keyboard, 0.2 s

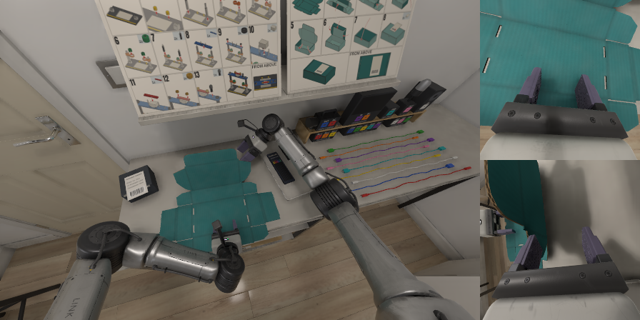R 14 541 422, -67 67 -32, -18 27 94, 70. L -56 646 152, -15 56 81, 98 0 18, 60. Base. Head -14 54. Camera 671, 0 81 59, 100 0 0

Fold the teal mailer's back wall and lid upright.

R> a6 f15 s2 i1 q2 l6
